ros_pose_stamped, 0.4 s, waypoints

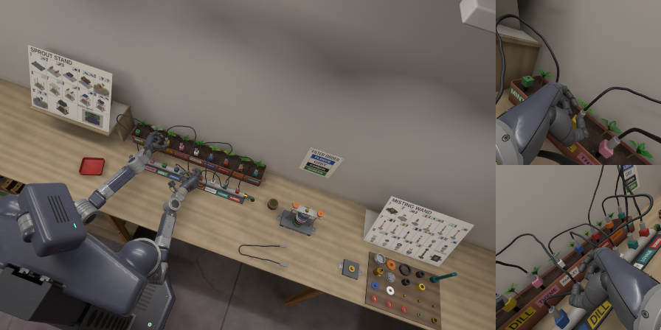R 632 -127 97, 79 50 -35, 57 -81 13, 14, tips 16 26 106, 17 66 108, 6 44 74, -10 41 66, -21 39 61. L 737 55 132, 73 -57 -39, -64 -76 -9, 12, tips 18 -28 106, 17 -67 108, 6 -43 73, -10 -40 64, -21 -39 57. Base. Camera -71 -465 1471, 53 4 -85, 31 -94 15
right_pose: {position: {x: 0.6322, y: -0.1266, z: 0.0970}, orientation: {x: -0.772, y: -0.283, z: -0.556, w: 0.117}}
right_gripper: {position: 0.0141}
right_thumb: {thumb_x: 0.0162, thumb_y: 0.0257, thumb_z: 0.1062}
right_index: {index_x: 0.0174, index_y: 0.0661, index_z: 0.1076}
right_middle: {middle_x: 0.0063, middle_y: 0.0436, middle_z: 0.0743}
right_ring: {ring_x: -0.0101, ring_y: 0.0405, ring_z: 0.0665}
right_little: {little_x: -0.0212, little_y: 0.0391, little_z: 0.0612}
left_pose: {position: {x: 0.7372, y: 0.0553, z: 0.1323}, orientation: {x: 0.774, y: -0.311, z: 0.530, w: 0.153}}
left_gripper: {position: 0.0120}
left_thumb: {thumb_x: 0.0178, thumb_y: -0.0278, thumb_z: 0.1059}
left_index: {index_x: 0.0174, index_y: -0.0667, index_z: 0.1080}
left_middle: {middle_x: 0.0059, middle_y: -0.0430, middle_z: 0.0729}
left_ring: {ring_x: -0.0101, ring_y: -0.0404, ring_z: 0.0640}
left_little: {little_x: -0.0212, little_y: -0.0386, little_z: 0.0571}
base: {forward: 0.0000, left: 0.0000, turn_left: 0.000}

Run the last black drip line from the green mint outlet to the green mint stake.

right_pose: {position: {x: 0.6297, y: -0.1380, z: 0.1820}, orientation: {x: -0.772, y: -0.285, z: -0.556, w: 0.118}}
right_gripper: {position: 0.0123}
right_thumb: {thumb_x: 0.0172, thumb_y: 0.0277, thumb_z: 0.1062}
right_index: {index_x: 0.0175, index_y: 0.0666, index_z: 0.1076}
right_middle: {middle_x: 0.0062, middle_y: 0.0438, middle_z: 0.0745}
right_ring: {ring_x: -0.0102, ring_y: 0.0405, ring_z: 0.0656}
right_little: {little_x: -0.0210, little_y: 0.0386, little_z: 0.0609}
left_pose: {position: {x: 0.7377, y: 0.0556, z: 0.1862}, orientation: {x: 0.775, y: -0.306, z: 0.531, w: 0.154}}
left_gripper: {position: 0.0119}
left_thumb: {thumb_x: 0.0180, thumb_y: -0.0280, thumb_z: 0.1057}
left_index: {index_x: 0.0169, index_y: -0.0667, index_z: 0.1075}
left_middle: {middle_x: 0.0058, middle_y: -0.0431, middle_z: 0.0735}
left_ring: {ring_x: -0.0098, ring_y: -0.0401, ring_z: 0.0651}
left_little: {little_x: -0.0212, little_y: -0.0386, little_z: 0.0591}
base: {forward: 0.0000, left: -0.0007, turn_left: 0.000}
